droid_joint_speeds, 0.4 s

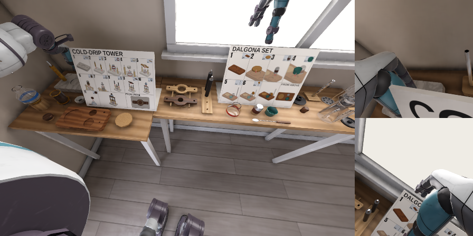R joints 117 38 -61 103 68 -88 40, 781 -78 382, -1 1 -100, 94 34 0, 119, tips 21 -14 152, 30 130 154, 6 130 155. L joints -11 83 41 95 54 -68 59, 603 805 132, -1 0 -100, -60 -80 1, 5, tips 21 -39 153, 24 -76 154, 9 -54 81. Torso joints 378. Base. Camera 220 25 554, 52 19 -83, 35 -94 0

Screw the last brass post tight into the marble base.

[0.00, 0.00, 0.00, 0.00, 0.00, 0.00, 0.00, 0.00, 0.000, 0.000, 0.000, 0.000, 0.000, 0.000, 0.000, 0.000, 0.000, 0.03, -0.12, 0.10, -0.26, 0.93, 0.47, -1.95, 1.00, -0.001, 0.002, 0.000, 0.000, -0.003, 0.001, 0.000, 0.000, 0.000, -0.001, 0.000, 0.000, 0.000]
